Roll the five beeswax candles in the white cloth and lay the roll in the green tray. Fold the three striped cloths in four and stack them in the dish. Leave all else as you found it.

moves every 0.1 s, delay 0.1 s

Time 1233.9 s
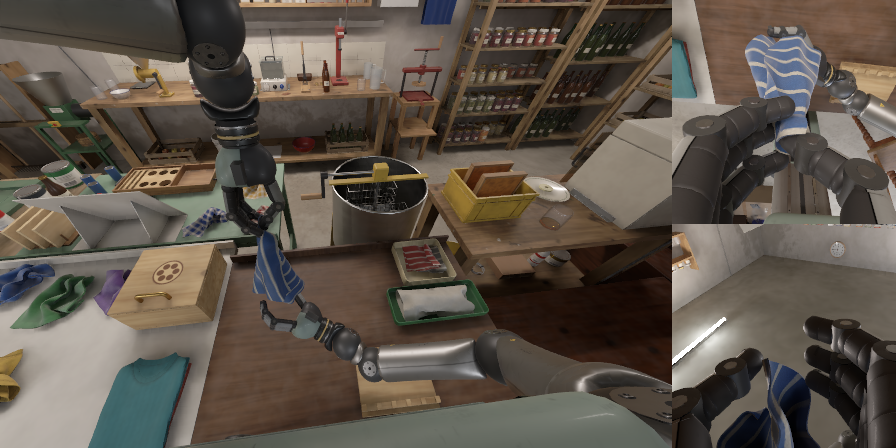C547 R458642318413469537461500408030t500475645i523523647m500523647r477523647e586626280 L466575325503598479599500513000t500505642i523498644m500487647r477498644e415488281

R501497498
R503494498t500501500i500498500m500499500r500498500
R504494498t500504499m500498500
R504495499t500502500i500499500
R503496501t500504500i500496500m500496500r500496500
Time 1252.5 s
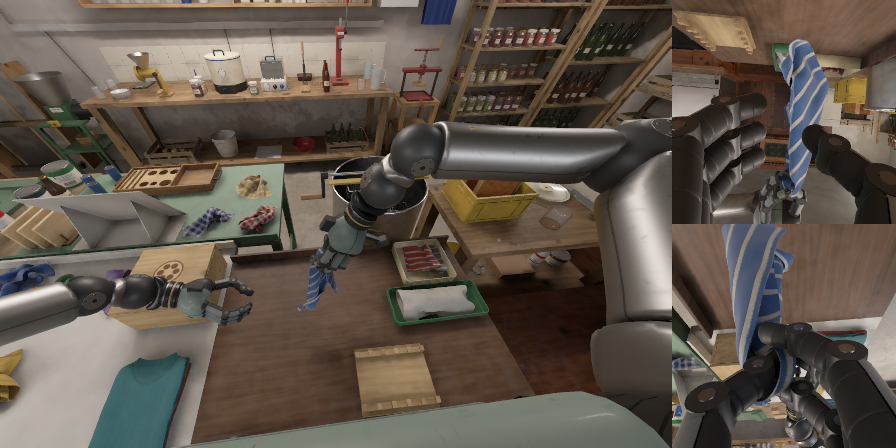C547 R494607324454588495512500401000t500496644i523492642m500511650r477494643e601538317 L442639316591540511489500599026t500523645i523479647m500479647r477479647e359559247

hold
hold
R501499499502498500500
R501498500504496500500
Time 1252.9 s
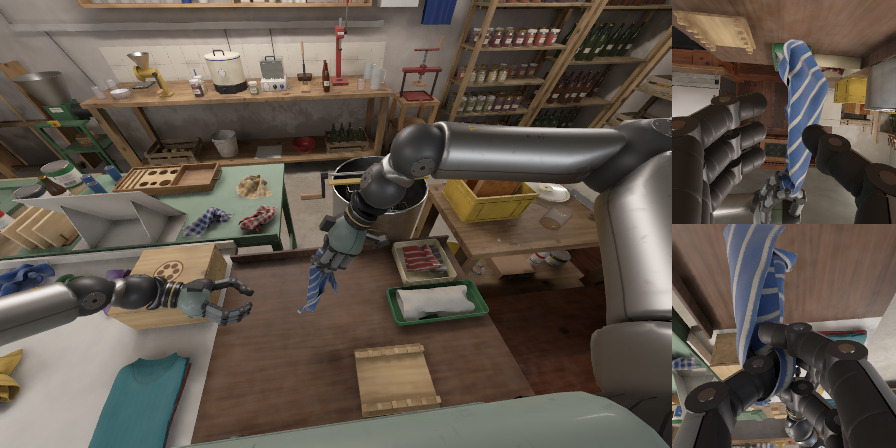C547 R494607324454588495512500401000t500496644i523492642m500511650r477494643e601538317 L442639316591540511489500599026t500523645i523479647m500479647r477479647e359559247

R501498500506494500500
R501498501508492499500
R501498502510491499500
R501497502511490499500
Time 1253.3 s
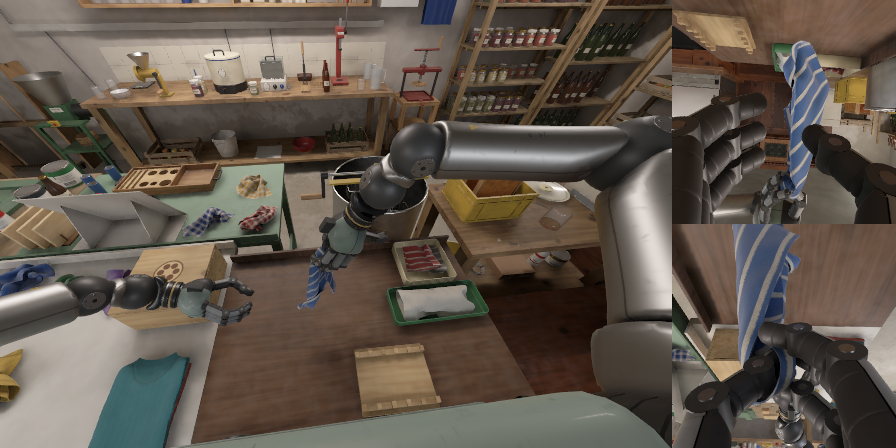C547 R494606325455589499522510403000t500496644i523492642m500511650r477494643e600536317 L442639316591540511489500599026t500523645i523479647m500479647r477479647e359559247

R501497502511489499500
R501497502511489500500
R501497502511489500500
R501497502511489499500e500493499
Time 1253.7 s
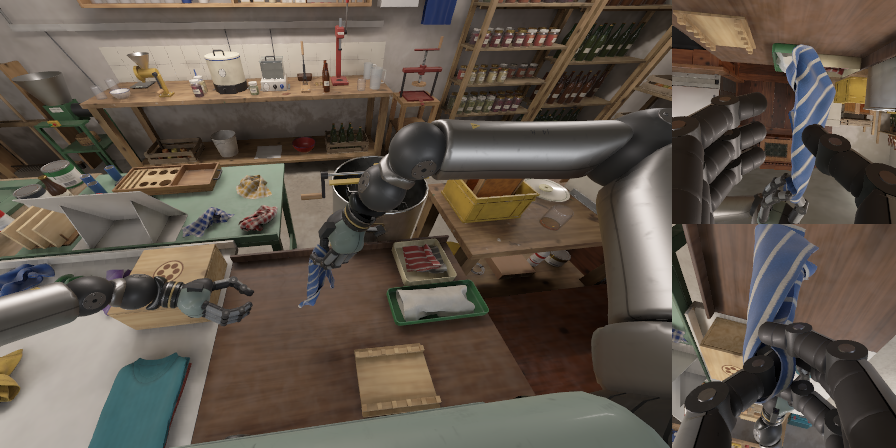C547 R494606327455589507538526411000t500496644i523492642m500511650r477494643e600535317 L442639316591540511489500599026t500523645i523479647m500479647r477479647e359559247

R501498502511489499500
R501498502511489499500
R501497502511490499500
R501497502511490500500
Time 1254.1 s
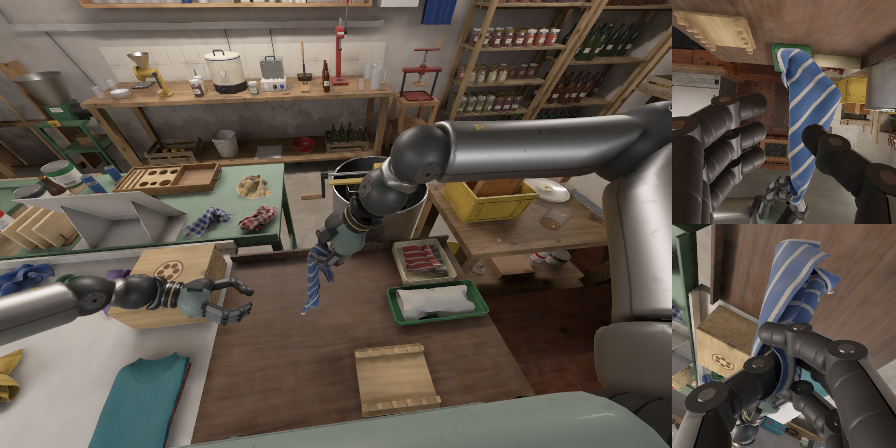C547 R494605328455588514552539424000t500496644i523492642m500511650r477494643e600533317 L442639316591540511489500599026t500523645i523479647m500479647r477479647e359559247

R501498502511489500500
R501498502511489499500
R501498502512489499500
R501498502512489499500
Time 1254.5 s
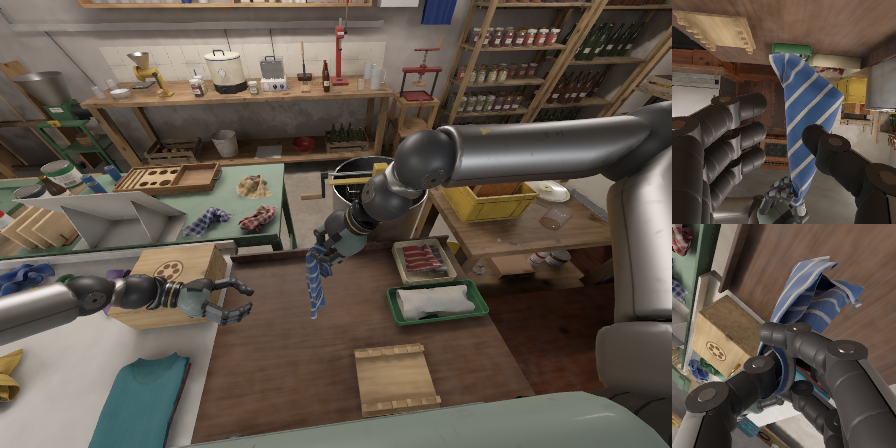C547 R493604330453585521564550442000t500496644i523492642m500511650r477494643e601533316 L442639316591540511489500599026t500523645i523479647m500479647r477479647e359559247

R501498501512490498500
R500497502512491497500
R500498502512492496500
R500498502513492495500
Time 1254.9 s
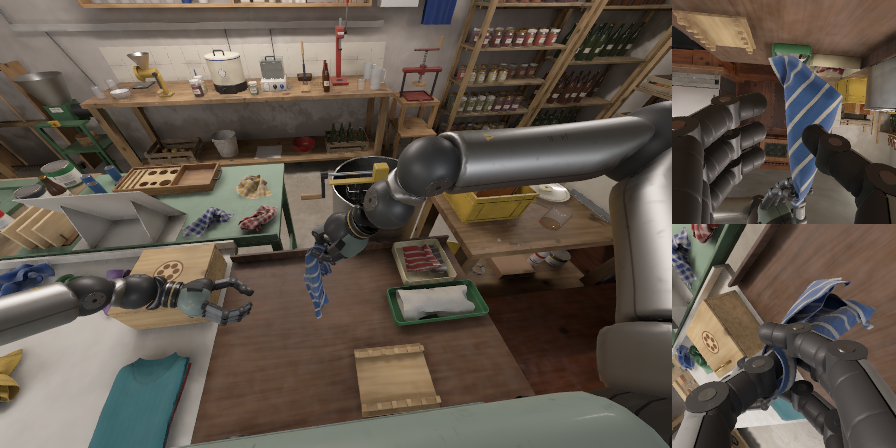C547 R493603332452582530573557462000t500496644i523492642m500511650r477493643e600532316 L442639316591540511489500599026t500523645i523479647m500479647r477479647e359559247

R500498502513493495500e490491503
R500498501513494494500
R500499501513495494500
R500499502513495494500
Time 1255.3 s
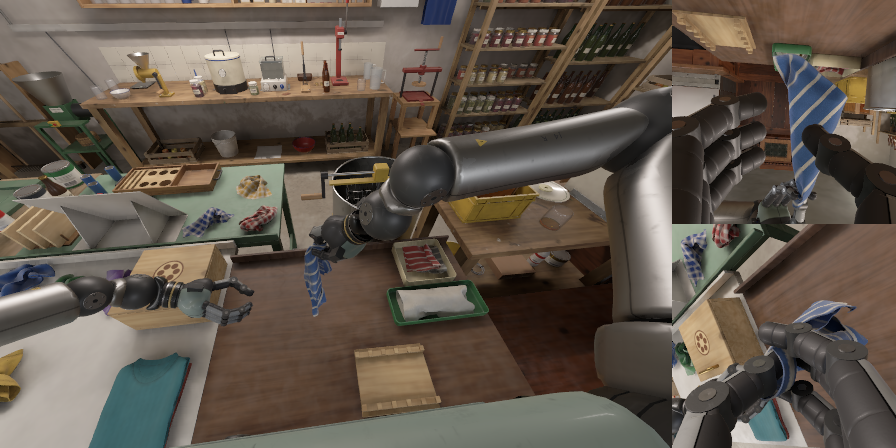C547 R493603333455579541581555482000t500496644i523492642m500511650r477493643e594528318 L442640316591540511489500599026t500523645i523479647m500479647r477479647e359559247

R500498502513495494500
R501499501513495493500
R500499501514494493500
R500499502514494494500
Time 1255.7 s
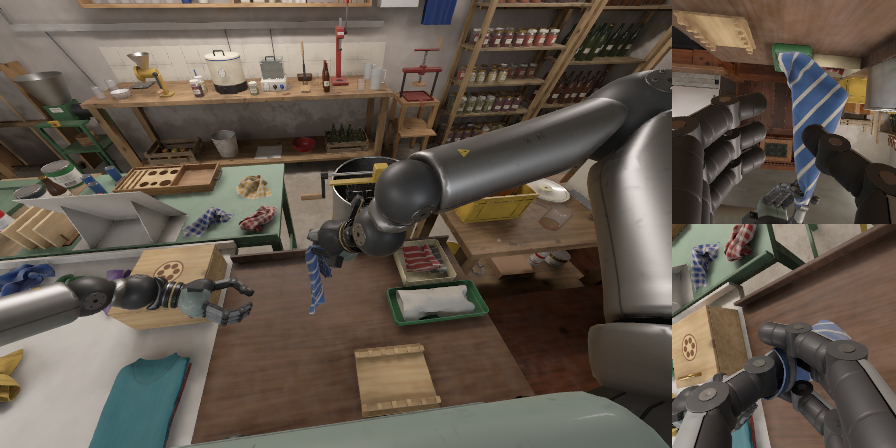C547 R492603334459574553587549499000t500496644i523492642m500511650r477493643e586525320 L442640316591540511489500599026t500523645i523479647m500479647r477479647e359559247

R500499502513495494500
R501499502513495493500
R500499502514495493500e475490503
R500499502514495494500e473486500
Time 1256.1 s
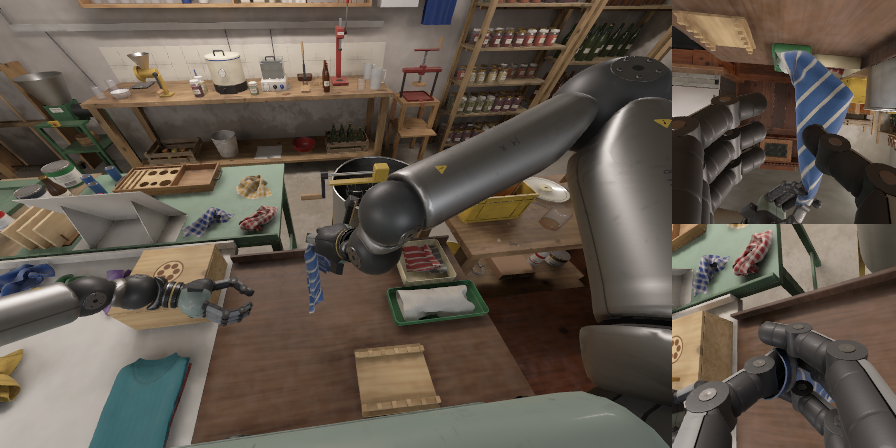C547 R492603336461566564591539516000t500497644i523492642m500511650r477493643e577522322 L442640316591540511489500599026t500523645i523479647m500479647r477479647e359559247

R500499502513495494500e470481497
R501499502513495493500e465479495
R501499502513495493500e460479493
R501499502513495494500e455481490
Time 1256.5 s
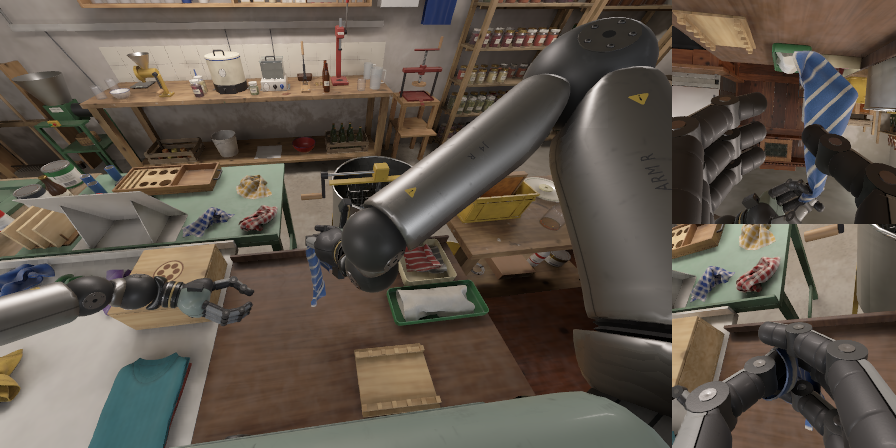C547 R491602338461556573592525530000t500497644i523492642m500511650r477493643e561512319 L442640316591540511489500599026t500523645i523479647m500479647r477479647e359559247

R501498502514495494500e448483487
R500498502513495494500e443487483
R500499502512496494500e440490480
R501499501511496495500e440496478
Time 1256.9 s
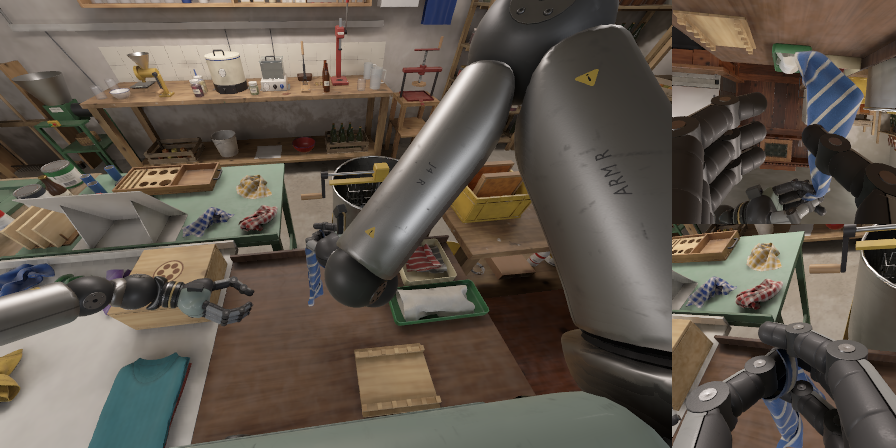C547 R491602339459544580591510541000t500497644i523492642m500511650r477493643e537506312 L442640316591540511489500599026t500523645i523479647m500479647r477479647e359559247

R501499500508497496500e454499480
R501498500505499498500e469499485
hold
R503500498501500500500
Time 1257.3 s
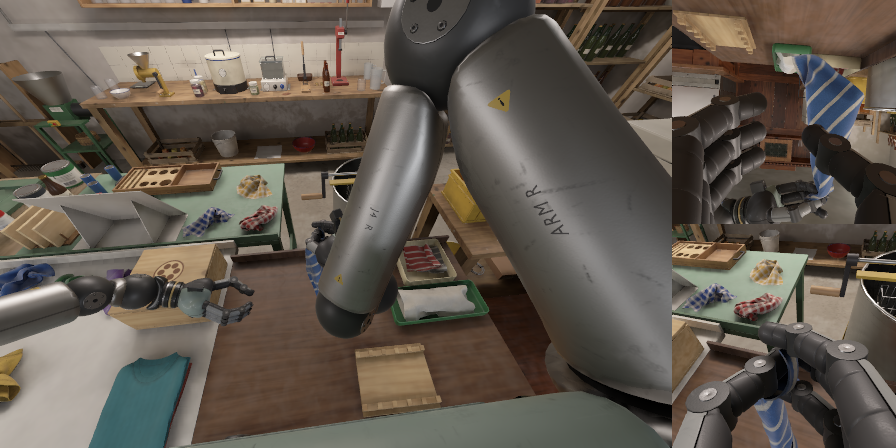C547 R491601340458538582589501545000t500497644i523492642m500511650r477493643e523506305 L442640316591540511489500599026t500523645i523479647m500479647r477479647e359559247

hold
R501500498
hold
hold
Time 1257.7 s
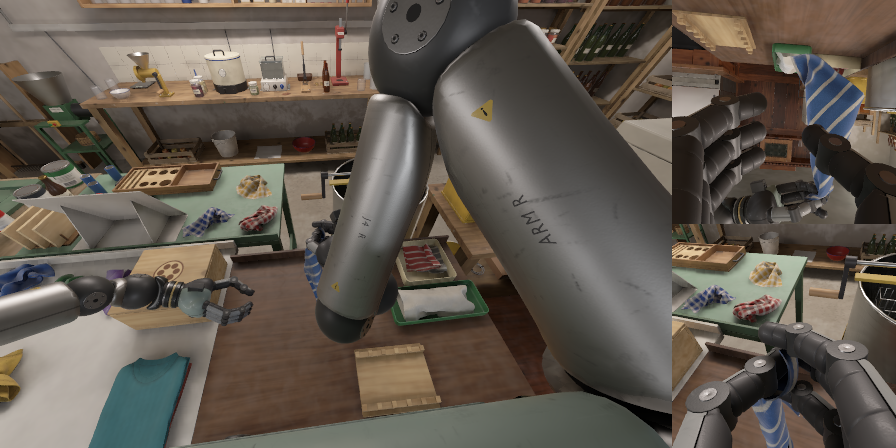C547 R491602340458538583589501545000t500497644i523492642m500511650r477493643e521506304 L442640316591540511489500599026t500523645i523479647m500479647r477479647e359559247

hold
hold
hold
hold
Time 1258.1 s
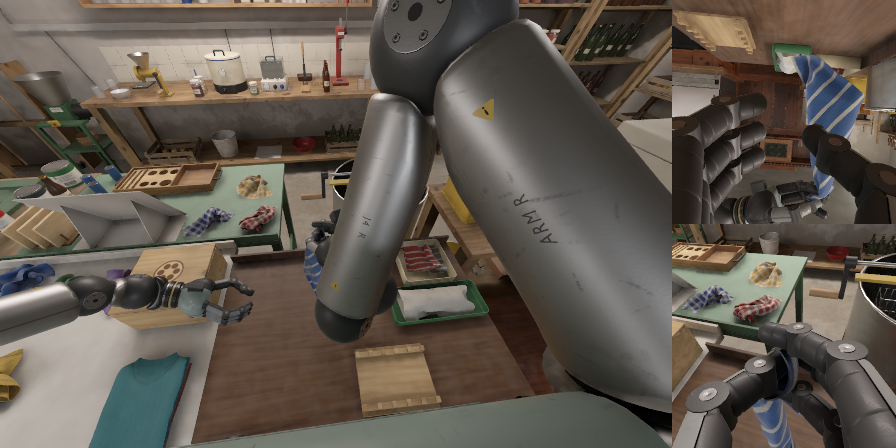C547 R491601340458538583589501545000t500497644i523492642m500511650r477493643e521506304 L442640316591540511489500599026t500523645i523479647m500479647r477479647e359559247

hold
hold
hold
hold
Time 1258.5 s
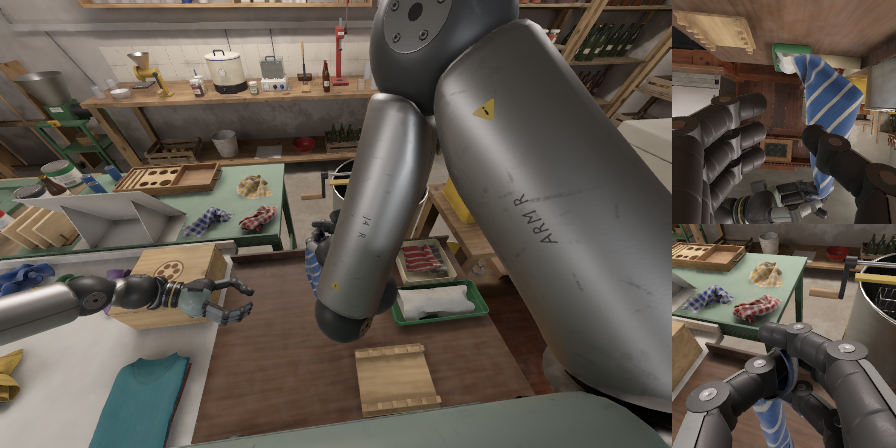C547 R491601340458538583589501545000t500497644i523492642m500511650r477493643e521506304 L442640316591540511489500599026t500523645i523479647m500479647r477479647e359559247

hold
hold
hold
hold
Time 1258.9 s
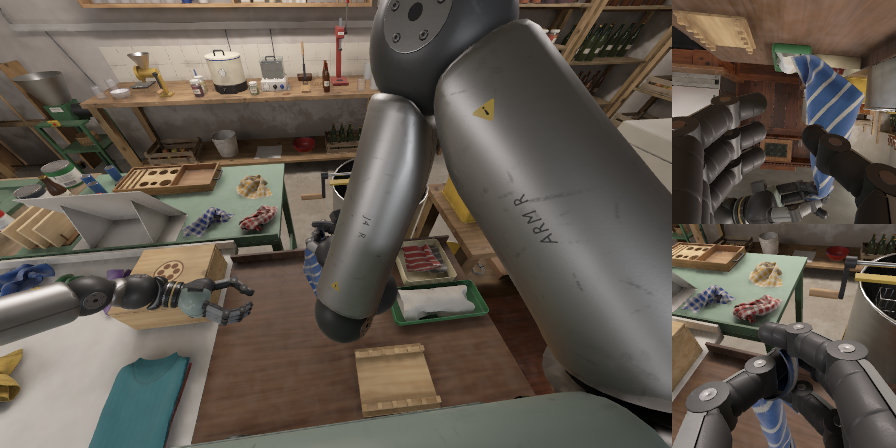C547 R491602340458538583589501545000t500497644i523492642m500511650r477493643e521506304 L442640316591540511489500599026t500523645i523479647m500479647r477479647e359559247

hold
R502500497e499498499
Re498498498
hold
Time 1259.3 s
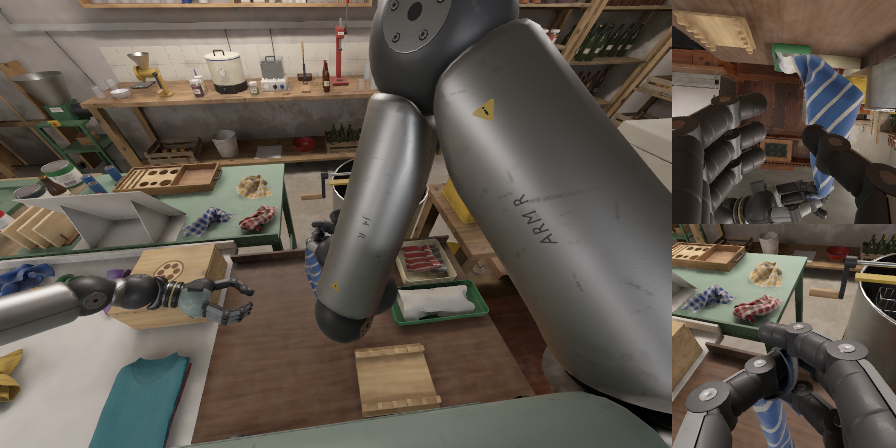C547 R491602340458538583589501545000t500497644i523492642m500511650r477493643e520506304 L442640316591540511489500599026t500523645i523479647m500479647r477479647e359559247

hold
hold
R502500498498501501500
R502500497496502502500
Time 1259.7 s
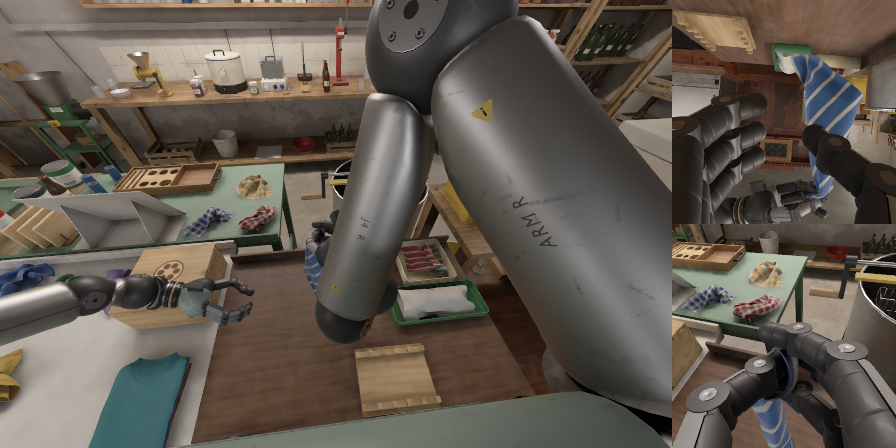C547 R491602340458538582589501545000t500497644i523492642m500511650r477493643e522505304 L442639316591540511489500599026t500523645i523479647m500479647r477479647e359559247

R503500496493503504500
R503500496490504505500
R502499496489504506500
R502499495487505506500
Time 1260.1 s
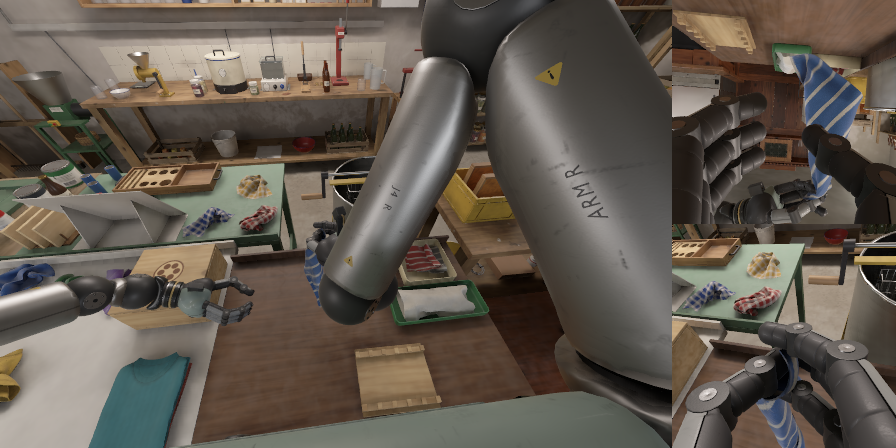C547 R492602340460545580591511539000t500497644i523492642m500511650r477493643e540501309 L442639316591540511489500599026t500523645i523479647m500479647r477479647e359559247

R502500494486505506500
R501499494487505507500
R501499495487505507500
R501499496487505507500
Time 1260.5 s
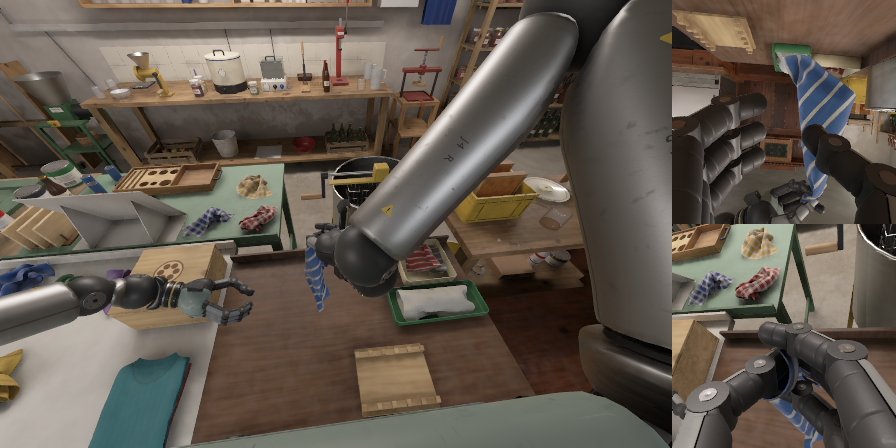C547 R492602338461557573592527528000t500497644i523492642m500511650r477493643e559499311 L442639316591540511489500599026t500523645i523479647m500479647r477479647e359559247

R502499496487505507500
R503499496486505507500
R502499496486505507500
R502499496487505506500
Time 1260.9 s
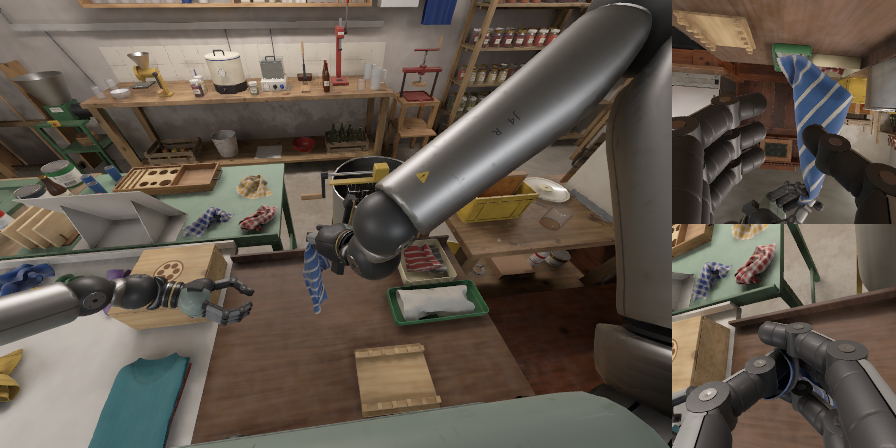C547 R492602337460567563590541514000t500497644i523492642m500511650r477493643e573502312 L442639316591540511489500599026t500523645i523479647m500479647r477479647e359559247

R502499496487505506500e522504498
R502499496487505507500
R502499496487506507500
R503500497487505507500
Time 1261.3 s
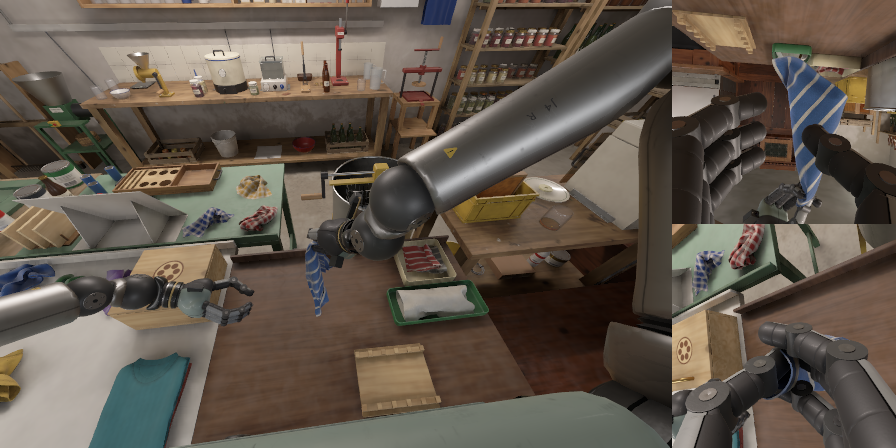C547 R492602335458574552586550497000t500497644i523492642m500511650r477493643e583504311 L442640316591540511489500599026t500523645i523479647m500479647r477479647e359559247

R503500497486505507500
R503500497486506507500
R502499496487506506500
R501499496488506506500
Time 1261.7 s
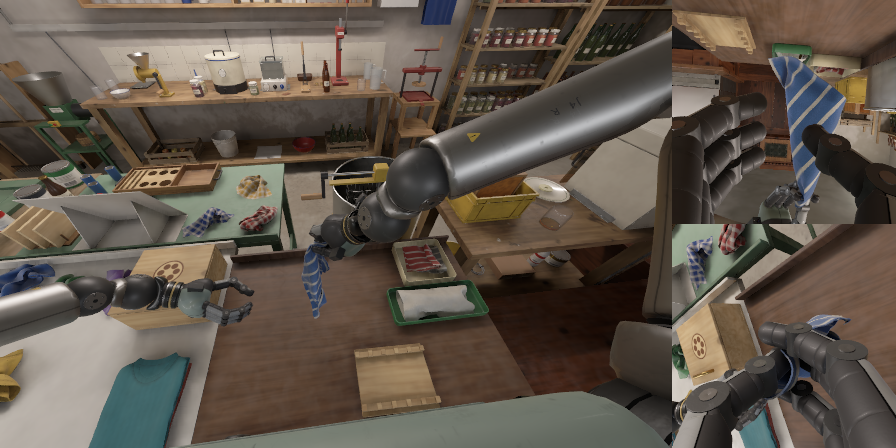C547 R493602334455580540580556479000t500497644i523492642m500511650r477493643e592508310 L442640316591540511489500599026t500523645i523479647m500479647r477479647e359559247

R502499497488507505500
R503500497487508505500
R502500497488510504500e502501499
R502499498489511502500
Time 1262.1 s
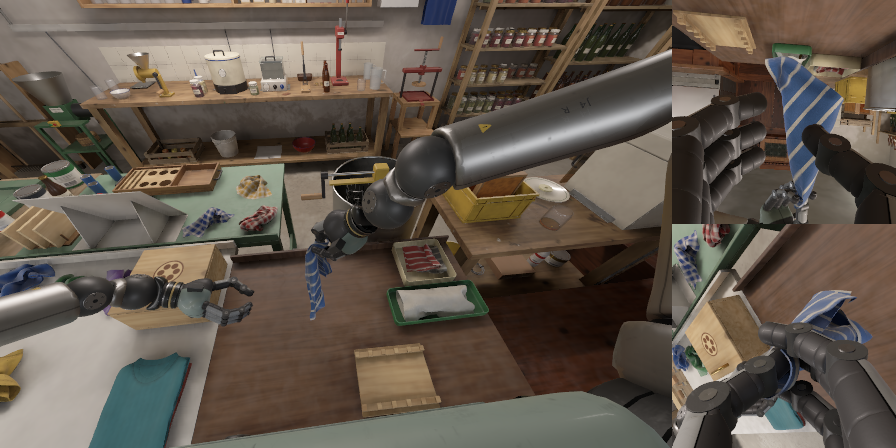C547 R493602333452583529572556459000t500497644i523492642m500511650r477493643e596510310 L442640316591540511489500599026t500523645i523479647m500479647r477479647e359559247

R502498498491511500500
R502499498491513499500
R501499498491513499500
R501499498492513499500
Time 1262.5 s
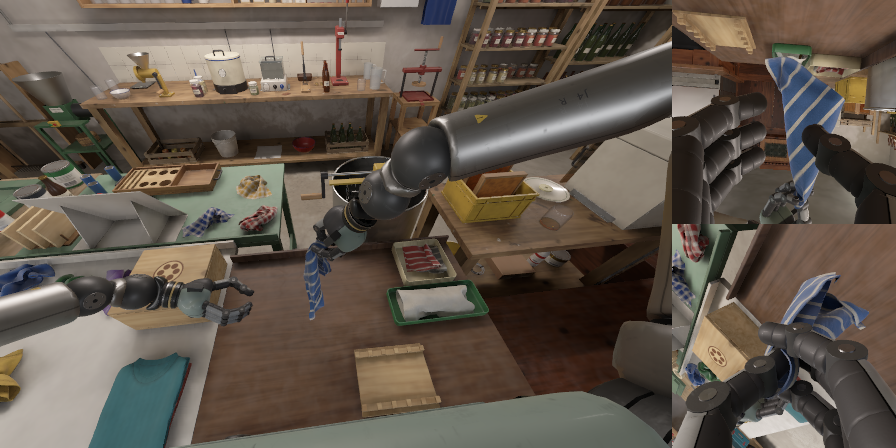C547 R494602332458587525563548439000t500497644i523492642m500511650r477493643e592509310 L442640316591540511489500599026t500523645i523479647m500479647r477479647e359559247

R502499499492513498500
R502499499492513498500
R502499498492513499500
R502498498492513499500
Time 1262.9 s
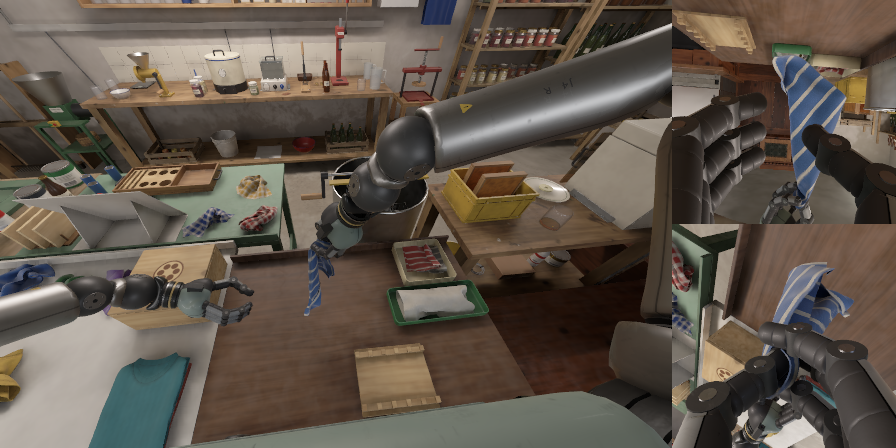C547 R494602332465591522549538422000t500497644i523492642m500511650r477493643e588507311 L442640316591540511489500599026t500523645i523479647m500479647r477479647e359559247

R502499498492513498500
R502499499492513498500e490497502
R502499499492513499500
R502499499492512499500
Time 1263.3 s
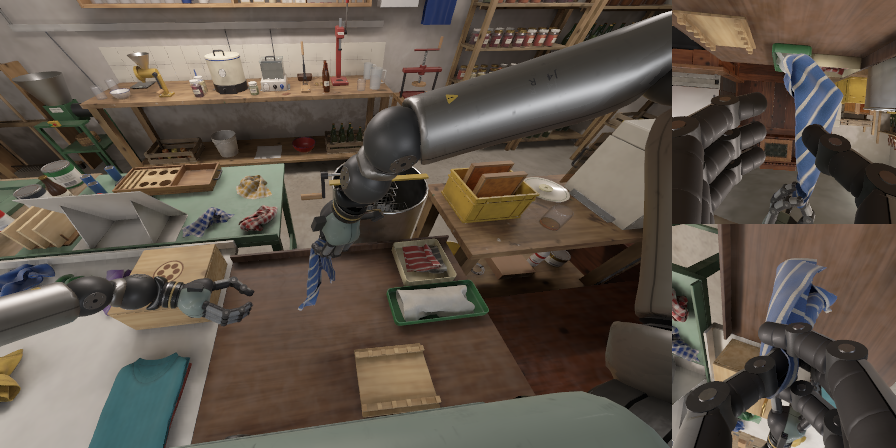C547 R495602331471594516533526409000t500497644i523492642m500511650r477493643e585506312 L442640316591540511489500599026t500523645i523479647m500479647r477479647e359559247

R502499499491513499500
R502499499492513499500
R502499498492513498500
R502499498492513498500m500481492
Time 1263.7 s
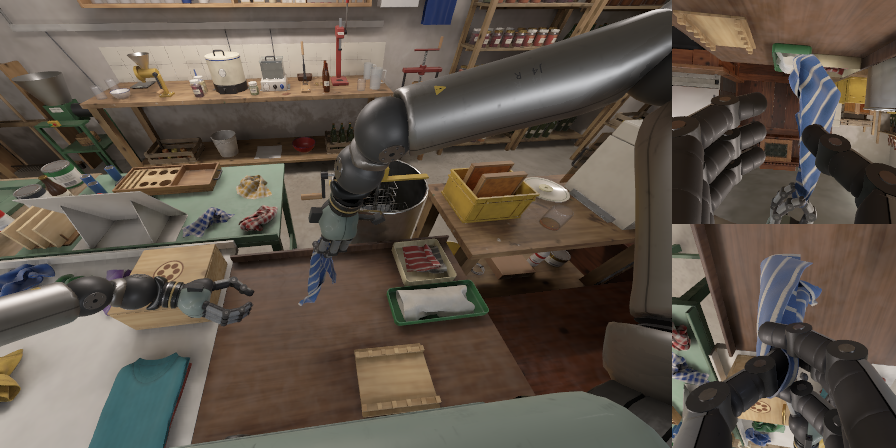C547 R495602331475596510515514402000t500497644i523492642m500511650r477493643e583507313 L442640316591540511489500599026t500523645i523479647m500479647r477479647e359559247

R502499499493514499500e495500502
R503499499494514499500
R503499499495515499500
R502500499496515499500
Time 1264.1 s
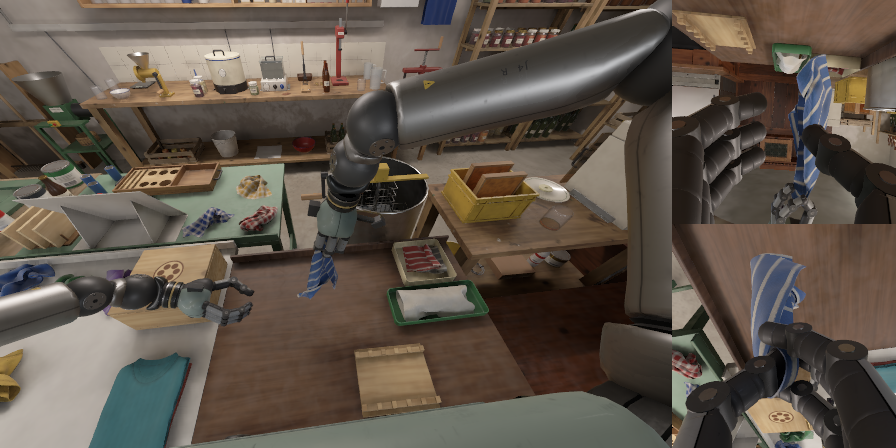C547 R496602331479598504493503400000t500497643i523492642m500511650r477493643e581507314 L442640316591540511489500599026t500523645i523479647m500479647r477479647e359559247

R502500499497515500500
R502499499499515500500
R502499499499515499500
R502499499499516499500
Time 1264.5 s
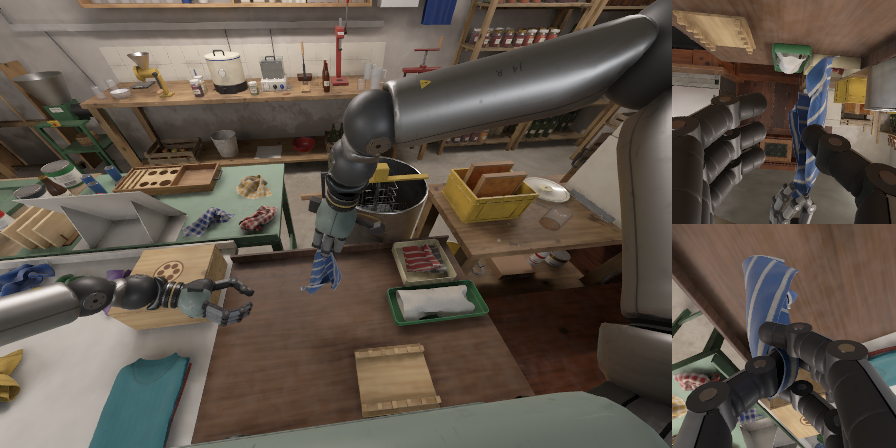C547 R496602331481598505471499404000t500497643i523492642m500511650r477493643e580508314 L442640316591540511489500599026t500523645i523479647m500479647r477479647e359559247

R502499499500516499500e495498500
R502499499500515499500
R502499499500515499500
R502499500500516500500
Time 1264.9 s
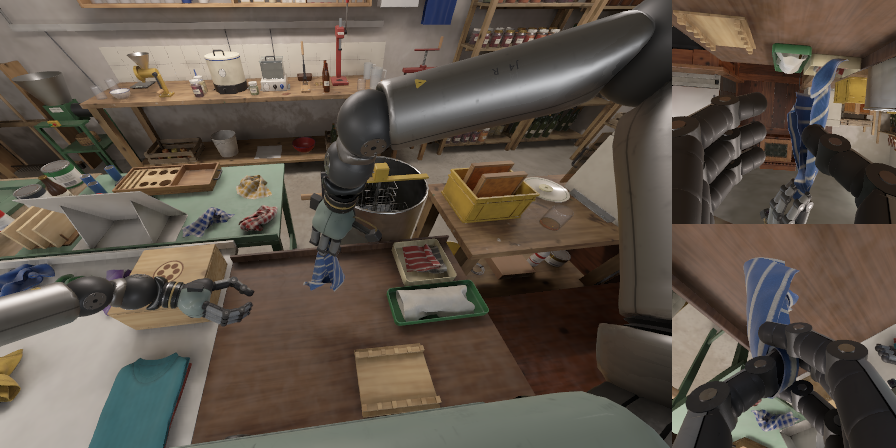C547 R496602331484598508449499414000t500497643i523492642m500511650r477493643e578508314 L442640316591540511489500599026t500523645i523479647m500479647r477479647e359559247

R502500500499516500500
R502500500499515499500
R502499499500515499500
R501499499500516500500e493497500
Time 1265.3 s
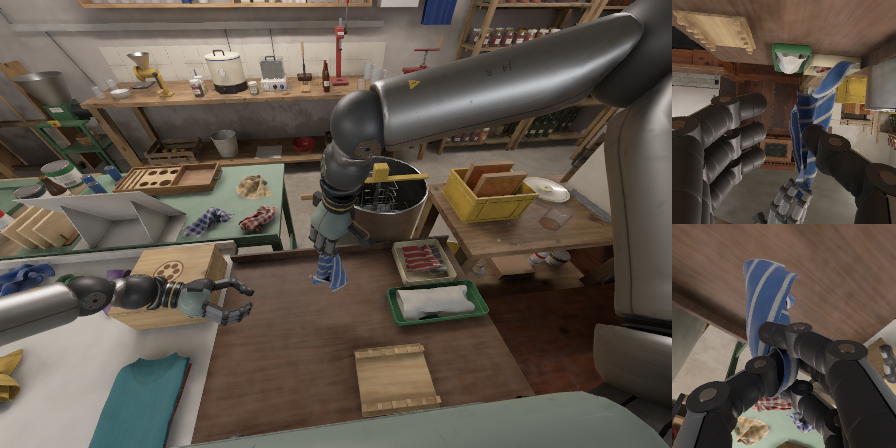C547 R497602332487599511430499429000t500498643i523492642m500511650r477493643e576508315 L442640316591540511489500599026t500523645i523479647m500479647r477479647e359559247

R502499499500516499500
R503499499499516499500
R502499499499515500500
R502499500500515500500
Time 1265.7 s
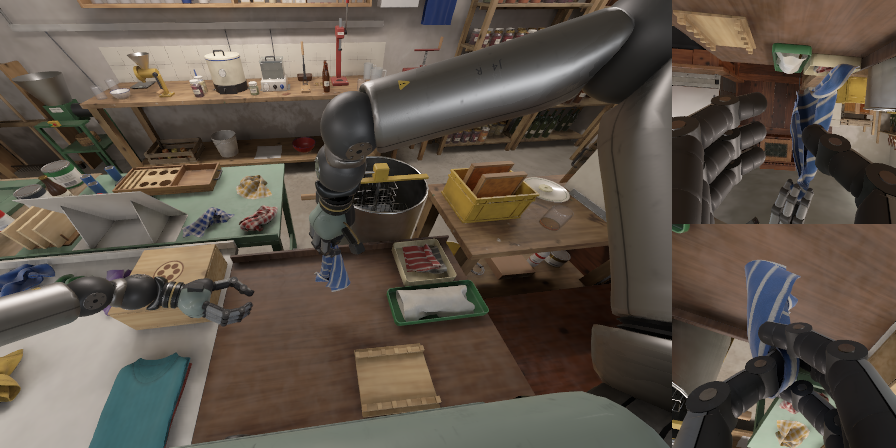C547 R497602332491599512415499448000t500498643i523492642m500511650r477493643e574507315 L442640316591540511489500599026t500523645i523479647m500479647r477479647e359559247

R502499500500515499500
R502499499499516499500
R502500499499516500500
R502500500500515500500
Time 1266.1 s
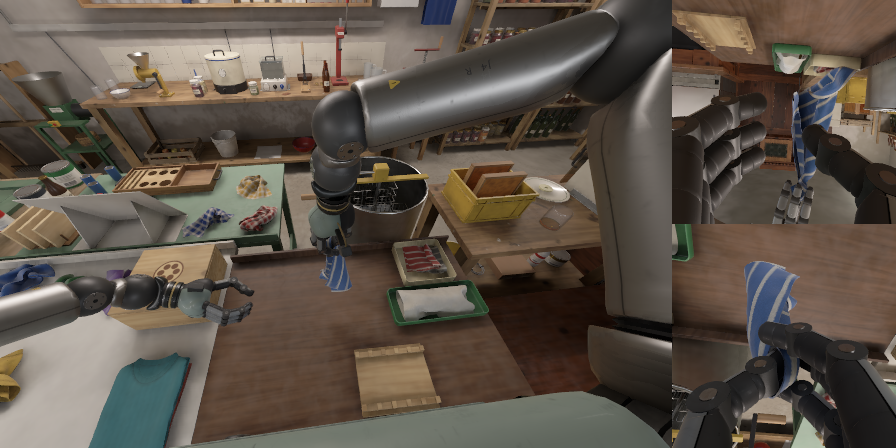C547 R498602332495599513405499470000t500498643i523492642m500511650r477493643e571508316 L442640316591540511489500599026t500523645i523479647m500479647r477479647e359559247

R502499501500515500500
R502499500500515500500e493499500
R502499500500516500500
R502499500500516500500e493495498
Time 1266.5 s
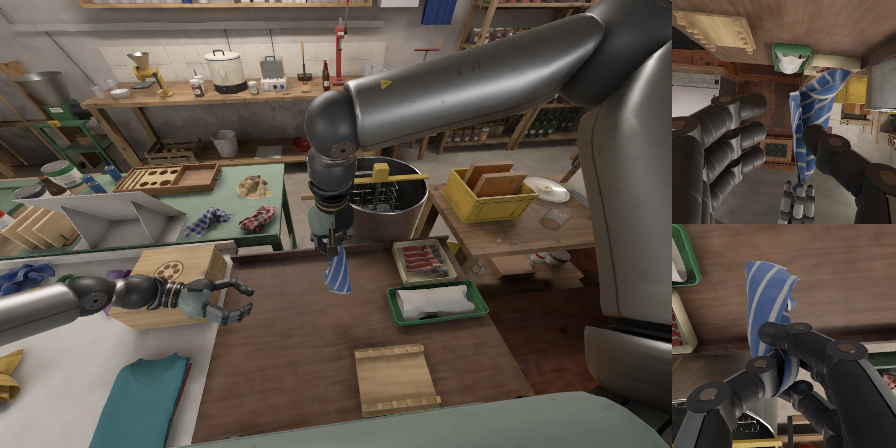C547 R498602333498599513400499493000t500498643i523492642m500511650r477493643e569508316 L442640316591540511489500599026t500523645i523479647m500479647r477479647e359559247

R502499500499515500500e492491495
R502499500500514500500
R502499500500509500500
hold
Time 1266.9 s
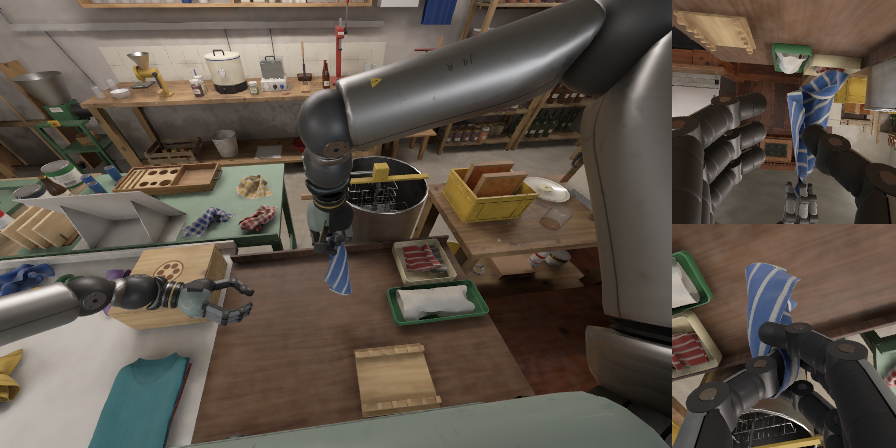C547 R498602333501599513401500515000t500498643i523492642m500511650r477494643e567505315 L442639316591540511489500599026t500523645i523479647m500479647r477479647e359559247

hold
hold
hold
hold
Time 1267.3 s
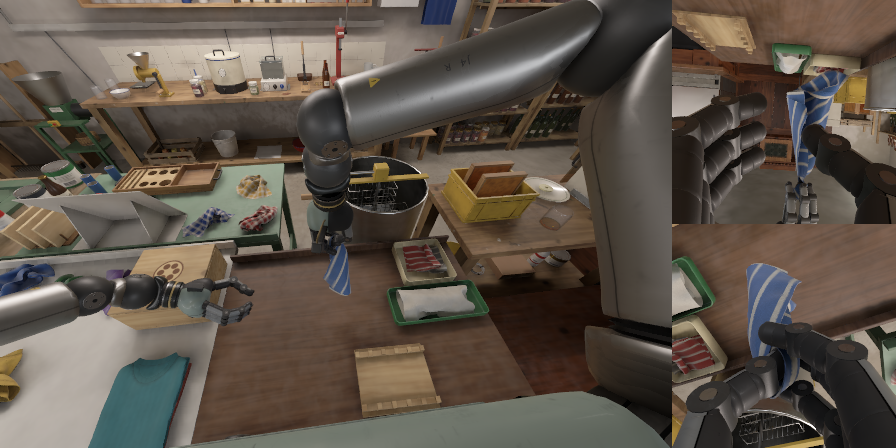C547 R498602333502599512401500516000t500498643i523492642m500511650r477494643e567505315 L442639316591540511489500599026t500523645i523479647m500479647r477479647e359559247

hold
hold
hold
R502499500500507500500
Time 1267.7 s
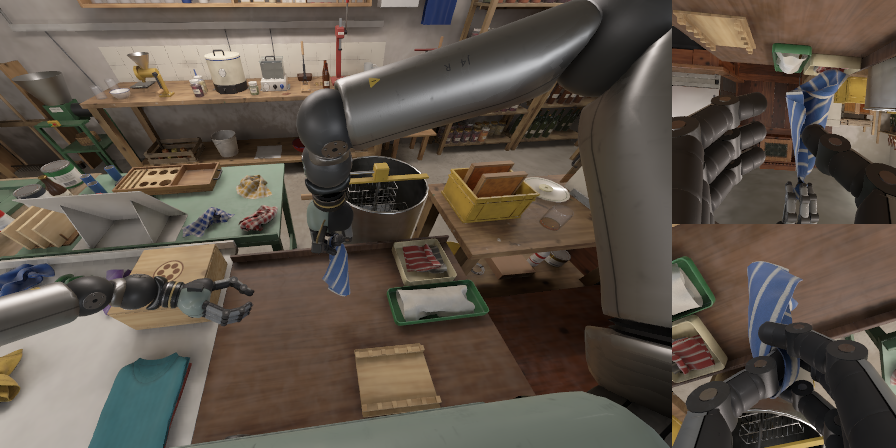C547 R498602333502599512401500516000t500498643i523492642m500511650r477494643e567505315 L442639316591540511489500599026t500523645i523479647m500479647r477479647e359559247

R502499500500514500500
R502500500500516501500e495500501
R502499500500516501500e494495498
R502499501500516500500e493493496
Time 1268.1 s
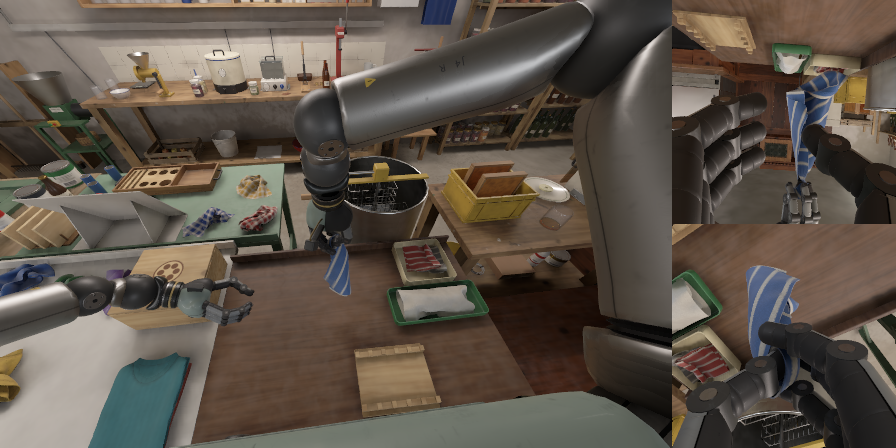C547 R499602334503599511406499534000t500498643i523492642m500512650r477494643e566505315 L442640316591540511489500599026t500523645i523479647m500479647r477479647e359559247

R502499501500515500500
R502499500500515500500
R502499500499516500500e496501501
R502499501499516501500
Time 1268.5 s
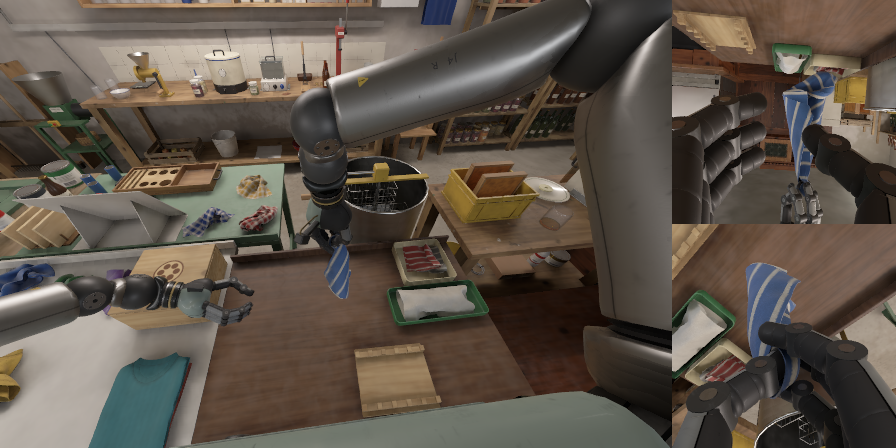C547 R499602334506599510417500556000t500498643i523492642m500512650r477494643e564504315 L442640316591540511489500599026t500523645i523479647m500479647r477479647e359559247

R502499500500515501500
R502500500500514500500
R503500500500512500500
R502499500500509500500e497499500
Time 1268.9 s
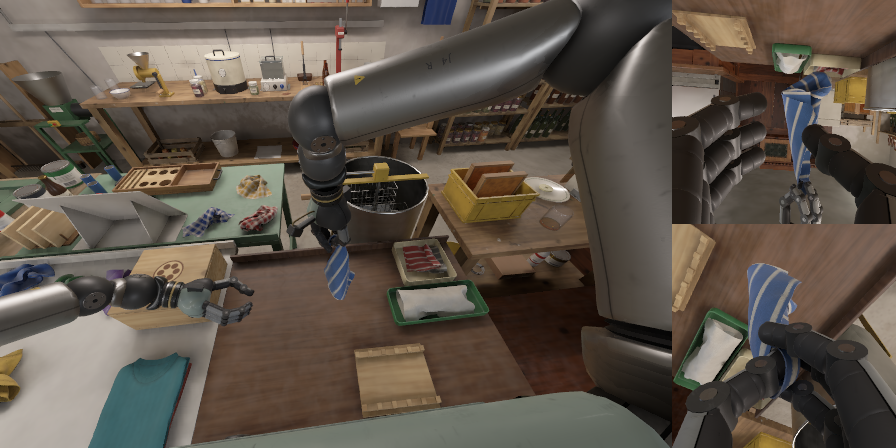C547 R499602335507599507432500573000t500498643i523492642m500512650r477494643e563506315 L442640316591540511489500599026t500523645i523479647m500479647r477479647e359559247

R502499500500506500500
Re496497498
R501500498500501500500
R501499498
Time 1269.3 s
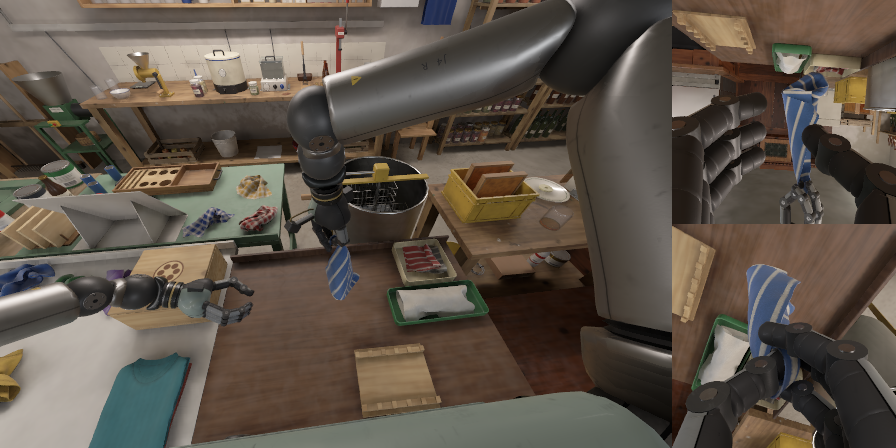C547 R500602335508599506437500578000t500498643i523492642m500512650r477494643e562504315 L442640316591540511489500599026t500523645i523479647m500479647r477479647e359559247

hold
hold
hold
hold
